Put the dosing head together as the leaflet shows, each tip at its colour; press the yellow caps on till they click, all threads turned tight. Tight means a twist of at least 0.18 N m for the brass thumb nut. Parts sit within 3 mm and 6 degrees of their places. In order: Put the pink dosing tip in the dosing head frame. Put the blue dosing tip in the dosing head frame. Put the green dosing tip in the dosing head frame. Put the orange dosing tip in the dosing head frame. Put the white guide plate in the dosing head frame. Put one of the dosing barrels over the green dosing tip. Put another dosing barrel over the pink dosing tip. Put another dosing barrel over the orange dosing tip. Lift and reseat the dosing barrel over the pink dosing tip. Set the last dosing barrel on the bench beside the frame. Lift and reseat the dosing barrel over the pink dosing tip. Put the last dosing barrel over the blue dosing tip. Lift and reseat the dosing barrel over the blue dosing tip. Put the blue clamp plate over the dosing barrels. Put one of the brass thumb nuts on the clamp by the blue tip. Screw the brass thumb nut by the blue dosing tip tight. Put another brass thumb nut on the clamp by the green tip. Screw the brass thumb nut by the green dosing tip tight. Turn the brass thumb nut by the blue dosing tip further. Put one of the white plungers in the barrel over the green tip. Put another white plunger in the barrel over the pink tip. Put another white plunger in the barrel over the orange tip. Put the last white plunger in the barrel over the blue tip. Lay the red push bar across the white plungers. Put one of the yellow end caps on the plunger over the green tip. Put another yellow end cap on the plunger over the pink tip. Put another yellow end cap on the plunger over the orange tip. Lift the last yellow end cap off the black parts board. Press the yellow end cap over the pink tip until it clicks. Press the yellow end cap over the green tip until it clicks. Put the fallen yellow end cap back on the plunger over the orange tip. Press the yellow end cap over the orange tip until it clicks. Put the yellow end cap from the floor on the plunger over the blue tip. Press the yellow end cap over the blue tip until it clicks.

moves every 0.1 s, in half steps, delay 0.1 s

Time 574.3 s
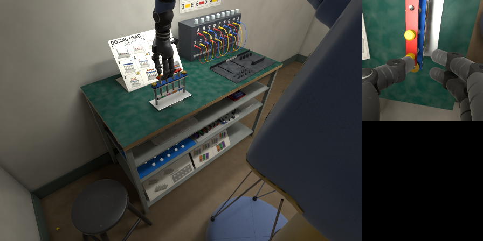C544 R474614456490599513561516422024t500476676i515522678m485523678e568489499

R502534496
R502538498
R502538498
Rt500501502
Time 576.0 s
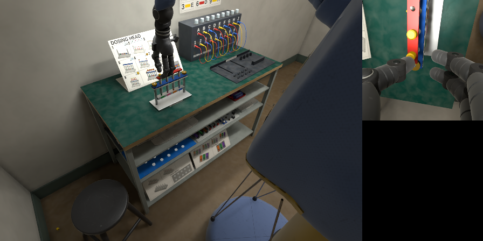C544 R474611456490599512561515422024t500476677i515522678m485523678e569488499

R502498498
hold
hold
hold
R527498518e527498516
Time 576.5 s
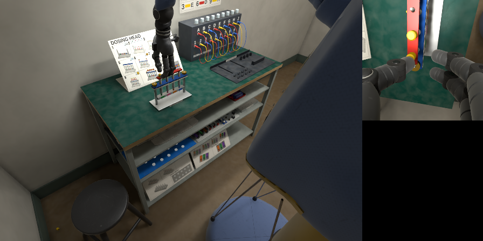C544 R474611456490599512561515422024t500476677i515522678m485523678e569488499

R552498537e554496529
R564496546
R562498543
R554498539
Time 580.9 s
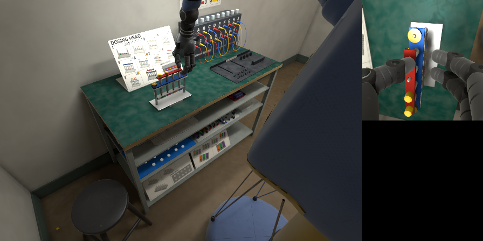C544 R497616475488598515560519423023t500477674i515522678m485523678e593491513

R504486496
R502476496t500497503
R502470498t500499501
R502476496t500501499
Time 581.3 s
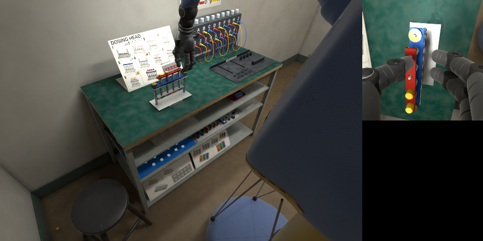C544 R498612475490599512561516422026t500474679i515522678m485523678e595488512

Rt500502498
hold
hold
R494486502t500496500i500504500m500503500
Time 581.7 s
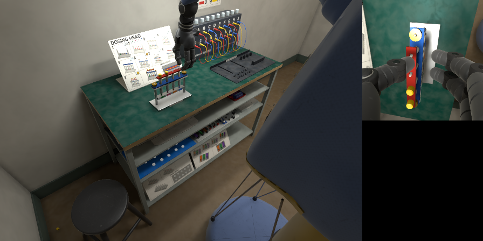C544 R498611475490599512561516422024t500476677i515522678m485523678e595487512

R485474511498500498500t500488500i500512500m500512500
R468478528496500496500t500482500i500517500m500517500
R451492545492500494500i500514500e476510497
R439506557490500491500e462518496
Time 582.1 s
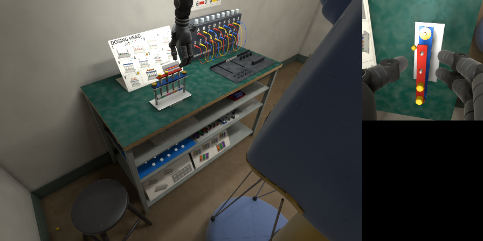C544 R491608481493599508562511422054t500460677i515537678m485537678e593487510

R437518561490500491500e452528495
R445528555492500494500e450534495
R453532546494500496500e458536498
R471530526496500498500e468530498
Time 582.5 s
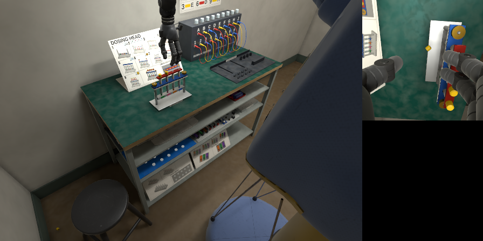C544 R479613494499600501562501422060t500458677i515540678m485540678e582493509

R487526511
R496512502
R500502498502500500500
R500498496
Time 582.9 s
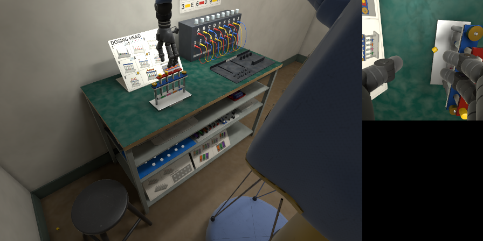C544 R477617496500600500562500421060t500458677i515540678m485540678e580495509

R498498496500500500500
hold
Rt500512500i500488500m500513500
Rt500520500i500482500m500517500
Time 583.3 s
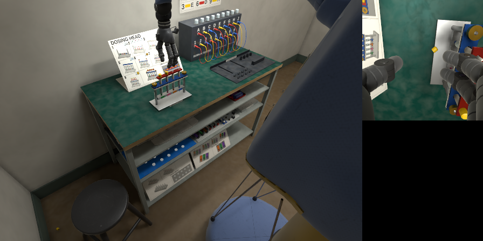C544 R477618496500600500562500421058t500460677i515538678m485542678e580496509

hold
hold
hold
hold
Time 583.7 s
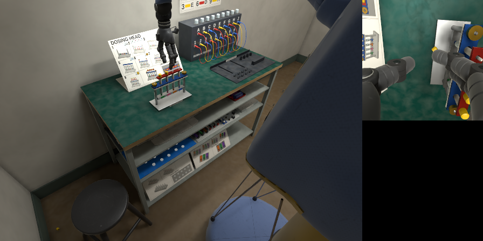C544 R477617496500600500562500421039t500478677i515522678m485557678e580496509

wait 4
R502500496498512500500
R502504494494524500500
R502514494492530500500
R502526494490532499500
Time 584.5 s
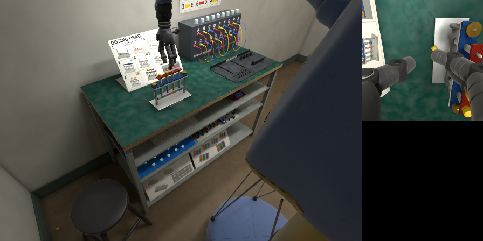C544 R477618495500600497552497415039t500478677i515522678m485557678e581499511

R502528494490534497500
R502528494490536497500
R500524494490536497500
R502524494490534495500
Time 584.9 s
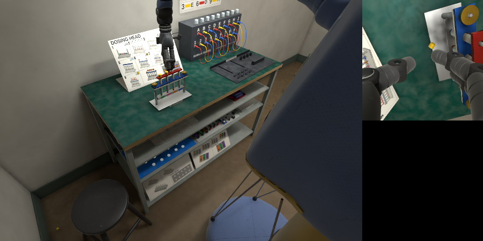C544 R478625494500599489527490404039t500478677i515522678m485557678e582508515

R502524494490534495500
R500526496490534495500e503538512
R500522496490534495500e503534510
R500522494490534493500
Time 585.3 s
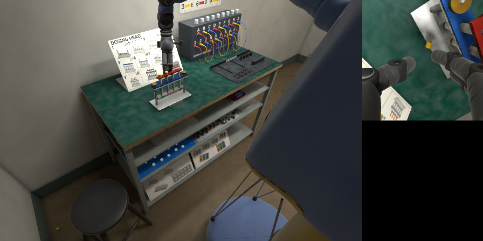C544 R478631494500598481501481402039t500478677i515522678m485557678e584516517

R502524494490534493500
R502526494490534491500
R500526494490534491500
R500526492490532491500
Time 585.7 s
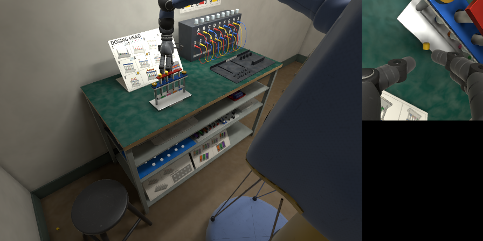C544 R478637493500597474474475407039t500478677i515522678m485557678e584525520

R502530492491534489500
R500532492491532489500
R501534488492522494500
R501530488496514496500
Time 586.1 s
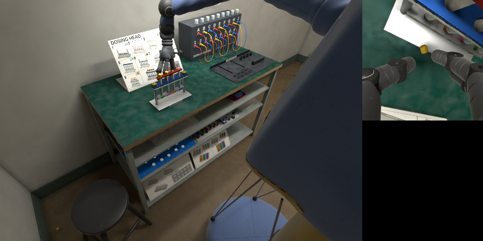C544 R478644491500594467450471418039t500478677i515522678m485557678e585534521

R501518490
hold
hold
hold
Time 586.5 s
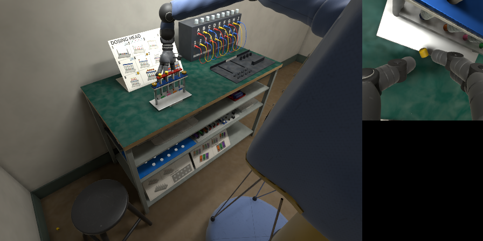C544 R478648490500594466446471421039t500478677i515522678m485557678e584536521

R500500498
R498504496500502500500
R498508492
R498508492e496506500
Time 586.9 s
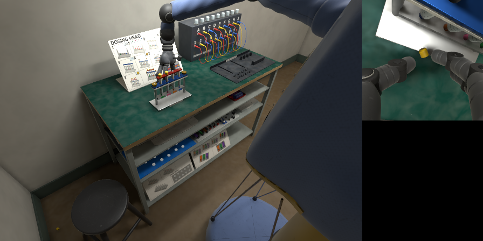C544 R478649490499594466446471421039t500478677i515522678m485557678e584537521

R500508492e494504498
R500508494500502500500
R500508494
R500508494
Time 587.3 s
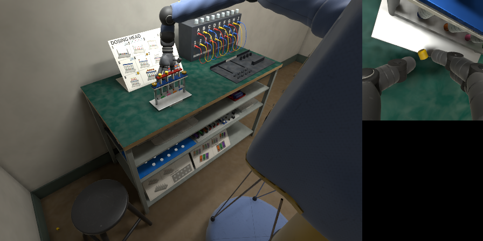C544 R478652489499594465445471422039t500478677i515522678m485557678e584538521

R500508494
R500508494
R500506494
R500506494
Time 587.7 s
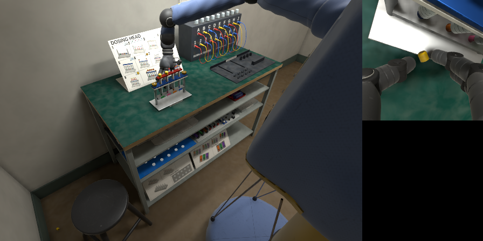C544 R478654488499594465445471422039t500478677i515522678m485557678e584539521

R498508492
R498508492
R500508494
R500506496
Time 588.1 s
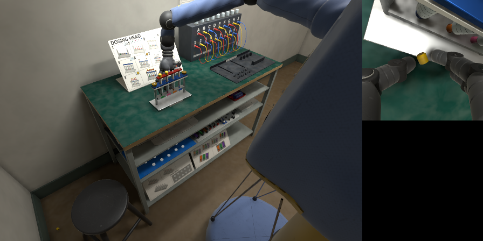C544 R478656487499594465445471422039t500478677i515522678m485557678e583541521

R500504496
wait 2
Rt500502500i500498500
Rt500503500i500496499
Rt500503500i500496499
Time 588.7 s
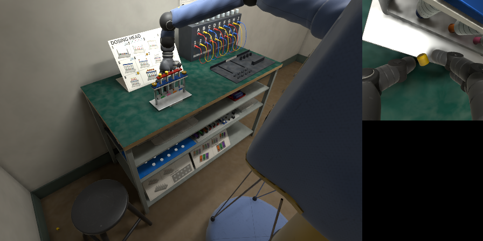C544 R478657487499594465445471422038t500478677i515522678m485557678e583542521

Rt500503500i500496499
Rt500504500i500496499
Ri500496499
Rt500504499i500496499
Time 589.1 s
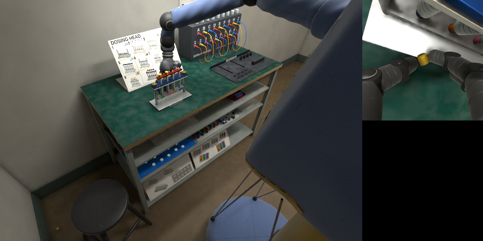C544 R478657487499594465445471422032t500483677i515517677m485557678e583542521

Rt500505499i500496499
hold
hold
Rt500504499
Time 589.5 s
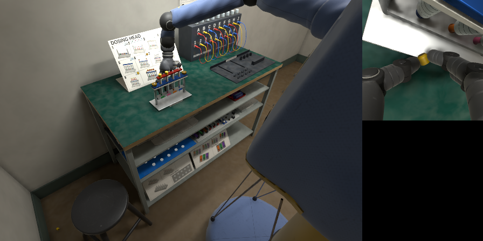C544 R478657487499594465445471422029t500485677i515516677m485557678e583542521

Rt500505499
hold
hold
R500492500
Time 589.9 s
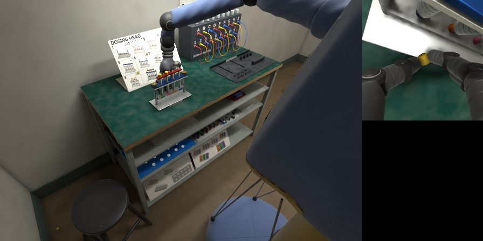C544 R478657487499594465445471422028t500486677i515517677m485557678e583542521

R500482502
R501464510
R501448516500502500500
R501440516496510502500e522478507
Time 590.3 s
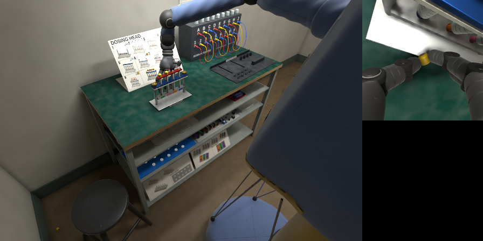C544 R478652489499594465445471422028t500486677i515517677m485557678e585538521

R503442512490520503500e537490512
R505452510486528503500
R504458506484530501500
R504460502484528501500
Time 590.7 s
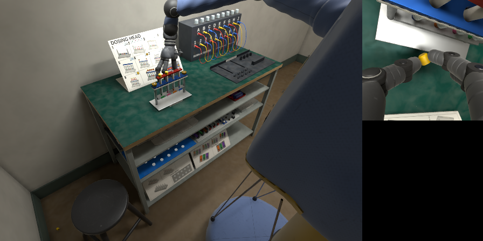C544 R479640492491591459433464435028t500486677i515517677m485557678e596538525

R504462498484528501500
R504464498482528501500
R504466496480528501500
R506468496480526501500
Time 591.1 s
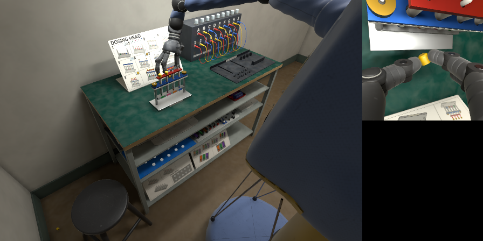C544 R479632492480585451422456456028t500486677i515517677m485557678e607543528

R506468496478526499500
R506470494478526497500
R504470494478526499500
R504470494476524499500e544532504
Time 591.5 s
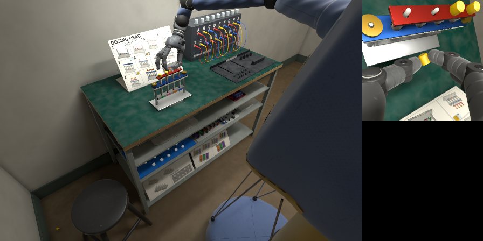C544 R480626492470577443414452480028t500486677i515517677m485557678e617550530

R504472492476522497500e536526504
R505472490476522497500e538536502
R504474492474524497500e540542504
R506472492474522495500e538538500
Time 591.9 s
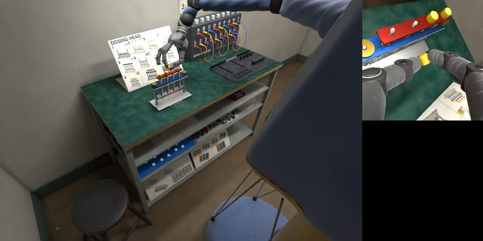C544 R481619491462567436412453504028t500486677i515517677m485557678e626556531

R507474490474520495500
R505472490472520494500
R505474490472520494500
R507476488472518494500
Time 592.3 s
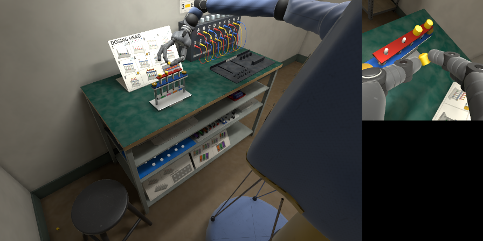C544 R482614489454555431412461528028t500486677i515517677m485557678e634565530

R507474486472516494500
R507474488470516494500
R505474488470514492500
R505476486470514492500
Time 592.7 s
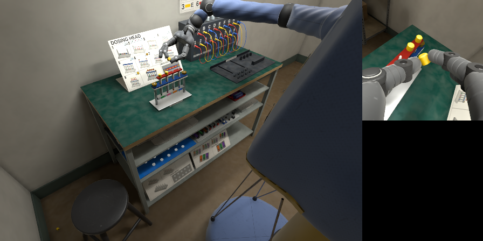C544 R483608487447542426415473546028t500486677i515517677m485557678e641574529

R507476484468514492500
R509476484468512492500
R507476482468510492500e527542487
R507476478468510492500e529542486
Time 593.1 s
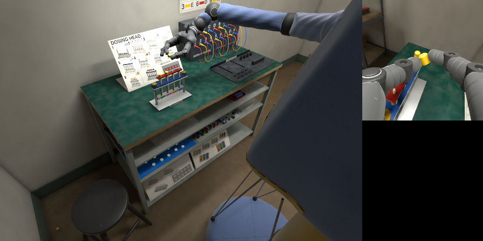C544 R485603484442529424419491558028t500486677i515517677m485557678e647583526

R509478478468508492500
R511486475468508492500
R512496473468508492500
R509512474466506492500
